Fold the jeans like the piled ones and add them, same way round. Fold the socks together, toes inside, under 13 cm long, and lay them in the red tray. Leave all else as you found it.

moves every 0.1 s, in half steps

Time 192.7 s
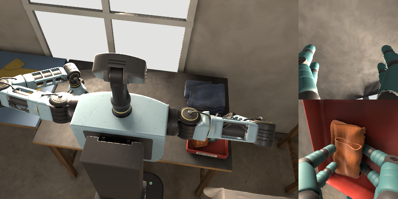C555 R585815405453588506587547488041t519472631i519528631m481528631r481471631e608707353 L415781442500600500415500553112t519566631i519434631m481434631r481566631e357705396

R500494498
R502494498
R506496497
R514496496
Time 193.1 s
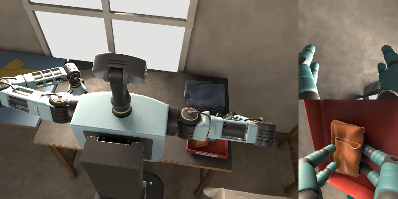C555 R585814405453588506587547488041t519472631i519528631m481528631r481471631e608706352 L415781442500600500415500553112t519566631i519434631m481434631r481566631e357705396

R518498495
R520498495500500498500
R520498495
R520496495
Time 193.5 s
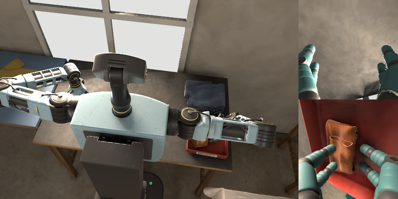C555 R588814404454589506588547488041t519472631i519528631m481528631r481471631e608706352 L415781442500600500415500553112t519566631i519434631m481434631r481566631e357705396

R520496495
R520496495500500498500
R520498497
R520498497
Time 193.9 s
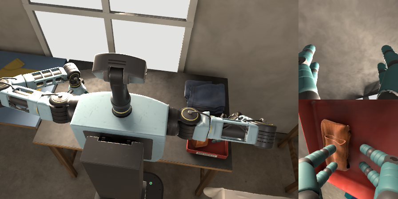C555 R592813404454589506588546488041t519472631i519528631m481528631r481471631e608706351 L415781442500600500415500553112t519566631i519434631m481434631r481566631e357705396

hold
R506498497
hold
hold
hold
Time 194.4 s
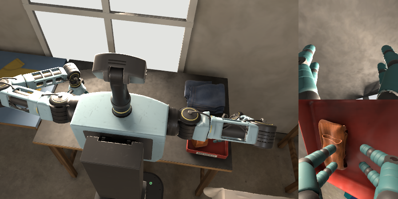C555 R594813403455589506588546488041t519472631i519528631m481528631r481471631e608706351 L415781442500600500415500553112t519566631i519434631m481434631r481566631e357705396

R498490498500502498500t500498500i500502500m500502500r500499500
R498480500499504494500
R496466501499506490500e498486470
R496456501498508488500e497480462
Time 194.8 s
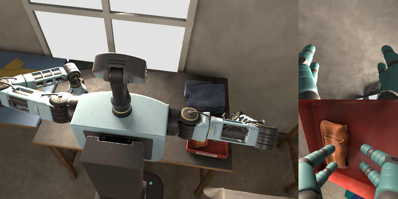C555 R594811404457590506589543486044t519470631i519530631m481530631r481471631e608705348 L416781442500600500415500553112t519566631i519434631m481434631r481566631e358705396

R494456501498514486500
R492462503498518484500
R491470505496524484500
R489478508496528484500
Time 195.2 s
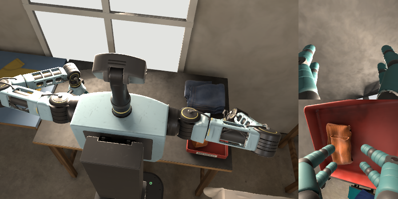C555 R593805404465593508591536478044t519470631i519530631m481530631r481470631e606702342 L415781442500600500415500553112t519566631i519434631m481434631r481566631e358705396

R489482508496532486500
R487486508496536486500
R487486510494540489500
R487488510494542489500
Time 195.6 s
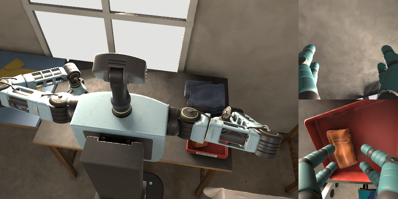C555 R591801406476596512586526457044t519470631i519530631m481530631r481470631e606700340 L415781442500600500415500553112t519566631i519434631m481434631r481566631e358705396

R487490510492544489500
R487492510492544489500
R487494510493544491500
R489496510493544491500
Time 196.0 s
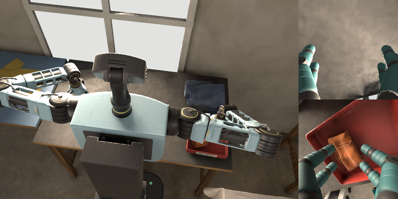C555 R589800408486598512574519435044t519470631i519530631m481530631r481470631e606700341 L415781442500600500415500553112t519566631i519434631m481434631r481566631e358705396

R489496510493544493500
R489498510493542493500
R489498510493540495500
R491500509493540495500
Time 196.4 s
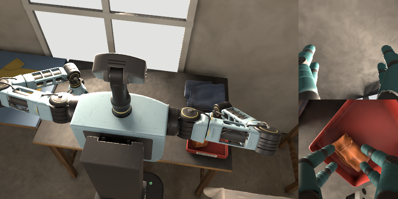C555 R588800410492599511558513419044t519470631i519530631m481530631r481470631e607701344 L415781442500600500415500553112t519566631i519434631m481434631r481566631e358705396

R491502509493540495500
R491504509491540495500
R491506507492540497500
R491506509492540497500
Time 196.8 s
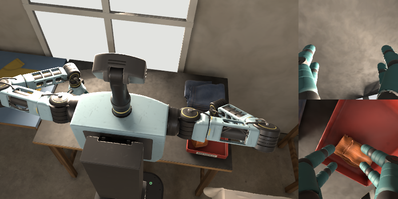C555 R587801412497600507534507406044t519470631i519530631m481530631r481470631e608703348 L415781442500600500415500553112t519566631i519434631m481434631r481566631e357705396

R493508509494540499500
R493508509494540499500
R493510509494540499500
R493510509494540499500
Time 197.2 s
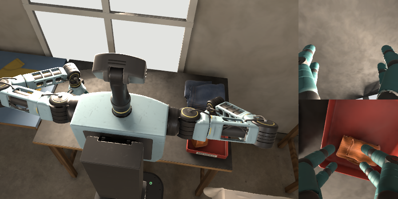C555 R586802413499600503514504401044t519470631i519530631m481530631r481470631e608704352 L415781442500600500415500553112t519566631i519434631m481434631r481566631e357705396

R493512509496538499500
R495512507496532501500
R495508505498524500500
R496506503498518500500
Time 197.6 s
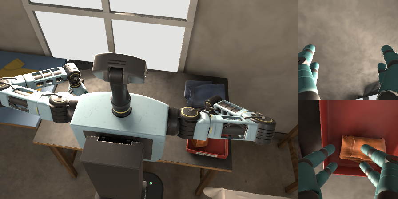C555 R585804415500600501492501400044t519470631i519530631m481530631r481470631e609706356 L415781442500600500415500553112t519566631i519434631m481434631r481566631e357705396

hold
hold
hold
hold
R500516498
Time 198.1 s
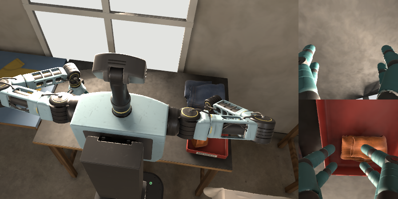C555 R584805415500600500486500401044t519470631i519530631m481530631r481470631e609706357 L415781442500600500415500553112t519566631i519434631m481434631r481566631e357705396

R500534498
R499546496
R500546498
R499538496
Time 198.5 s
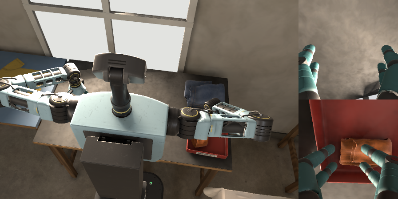C555 R584811415500600500486500401044t519470631i519530631m481530631r481470631e608709360 L415781442500600500415500553112t519566631i519434631m481434631r481566631e357705396

R500526498
R500520498
R500516498
hold
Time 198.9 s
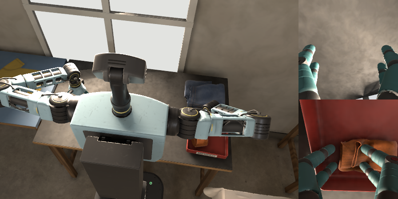C555 R584816415500600500487500401044t519470631i519530631m481530631r481470631e608710363 L415781442500600500415500553112t519566631i519434631m481434631r481566631e357705396

hold
hold
Rt500506500i500494500m500494500r500506500
Rt500512500i500488500m500488500r500512500
Rt500512500i500488500m500488500r500512500
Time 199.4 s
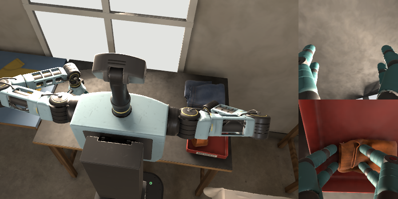C555 R584816415500600500487500401034t519475631i519525631m481526631r481475631e608710363 L415781442500600500415500553112t519566631i519434631m481434631r481566631e357705396

hold
Rt500505499i500493498m500492498r500507498
Rt500509497i500487496m500486496r500513496
Rt500511496i500483494m500483494r500516494
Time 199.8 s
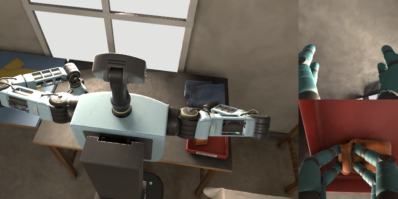C555 R584816415500600500487500401013t519486630i519514630m481515630r481486630e608710363 L415781442500600500415500553112t519566631i519434631m481434631r481566631e357705396

Rt500509497r500514495
Rt500507498i500489496m500489496
Rt500506498i500491496m500490496r500510496
Rt500505499i500492497m500491497r500509497
Rt500504499i500494498m500493498r500507498
Rt500503499i500495498m500495498r500505498
Rt500502500i500497499m500496499r500503499
Rt500501500i500498500m500498500r500502500
Rt500500501i500499500m500499500r500501500
Ri500499500m500499500r500501500
Ri500499500r500501500
hold
Ri500500501r500501500
Rm500500501
Rr500501500
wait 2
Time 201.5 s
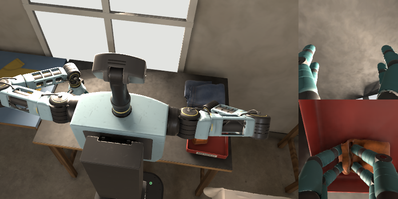C555 R584816415500600500487500401008t519488631i519512631m481512631r481487631e608710363 L415781442500600500415500553112t519566631i519434631m481434631r481566631e357705396

R500502498
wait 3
R500498500r500501500
R501498504t500496500i500504500m500504500r500497500
R501496506t500490500i500509500m500509500r500491500
R499496506t500488500i500512500m500512500r500489500
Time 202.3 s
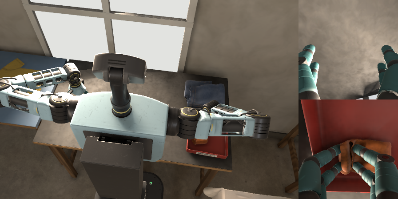C555 R585816416500600500486500401020t519481631i519517631m481517631r481482631e608710363 L415781442500600500415500553112t519566631i519434631m481434631r481566631e357705396

R499494506i500511500m500511500r500491500e501494508
R499494506i500506500m500509500
R501494506m500506500
R501494504
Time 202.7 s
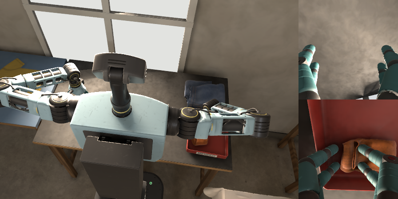C555 R584815417500600500487500401033t519475631i519525631m481527631r481475631e608710364 L415781442500600500415500553112t519566631i519434631m481434631r481566631e357705396

R501494504m500499500
R499494504
R499490504
R498486502m500498500
